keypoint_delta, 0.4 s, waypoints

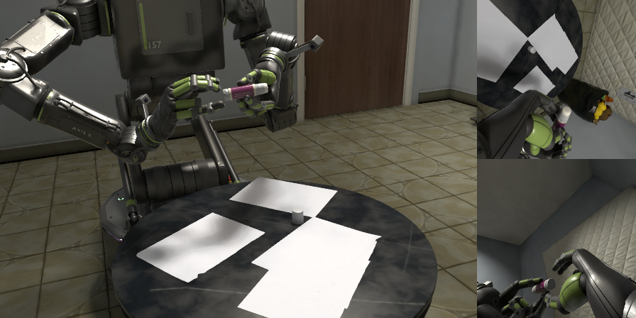R -55 197 875, 99 -11 2, -7 -77 -63, 45, tips 15 17 124, 24 77 125, 6 77 125, -10 40 66, -21 39 60. L 2 195 882, -59 -19 -79, -12 -94 31, 15, tips 14 -31 124, 24 -61 125, 7 -61 125, -10 -43 56, -22 -42 51. Camera 869, -2 35 94, 100 5 0

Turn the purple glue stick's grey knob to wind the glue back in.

R503510489488439541507540484t500499500i500500500m500500500r500499500l500500500 L500500500502514495498486504t506467485i496518492m499516493r500501500l501500501
